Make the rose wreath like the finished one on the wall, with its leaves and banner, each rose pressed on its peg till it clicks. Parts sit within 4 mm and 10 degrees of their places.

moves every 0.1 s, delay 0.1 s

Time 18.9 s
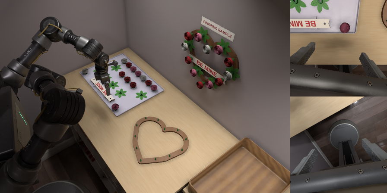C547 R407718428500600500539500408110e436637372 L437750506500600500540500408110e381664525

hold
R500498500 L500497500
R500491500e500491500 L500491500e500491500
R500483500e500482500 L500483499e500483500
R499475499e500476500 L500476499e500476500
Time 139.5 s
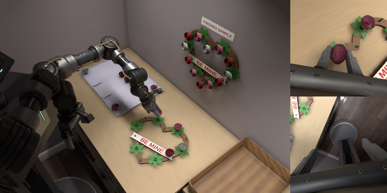C547 R432695387500600500478500402110e423615325 L515778481550587500500500400035e446696529

hold
L500505500
L500510500
L499514500
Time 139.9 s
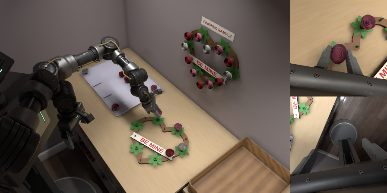C547 R432695387500600500478500402110e423615324 L515779481550587499499500400035e446697529

L500515500
L500514500
L500512500500500500495
L499509500
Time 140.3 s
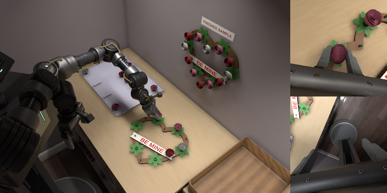C547 R432695387500600500478500402110e423615324 L515785481550587499499500400035e446700528

L499508500
L500508500
L500508500500500500495
hold
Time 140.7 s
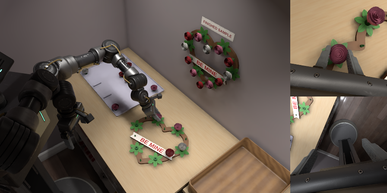C547 R431695387500600500478500402110e423615324 L515787481550586500499500400039e446701528

L499507500500500501495
hold
L499508500500500501495
hold
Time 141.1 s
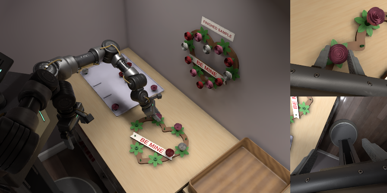C547 R431695387500600500478500402110e423615324 L515787481551586500500500400042e446701528

L499508500500501502505
hold
hold
L499504500
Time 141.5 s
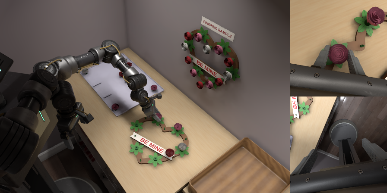C547 R431695387500600500478500402110e423615325 L515787480551586500499500400043e446702528

L499501500500500501511
L500500500
L501495499
L499484500
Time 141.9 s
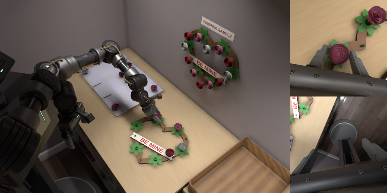C547 R432695387500600500478500402110e423615324 L515787481550586500499500400054e446702528

L499473503500500501500
L498472521500499504500
L496479540500498506503
L494489553500498508500
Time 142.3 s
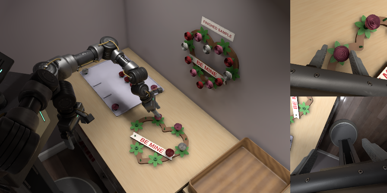C547 R432695387500600500478500402110e423615324 L514778486547588500500500400054e445697530

L494496557500498509500e482485516
L494499556500497509500
L495500556500497508500
L494501556500497509500
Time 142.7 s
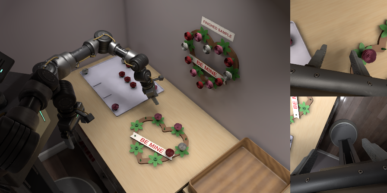C547 R432695387500600500478500402110e422615324 L512776509537593501504500400057e438692537

L494501556499498509500
L494502557499498509500
L494504555500497508500
L495508548500497507500
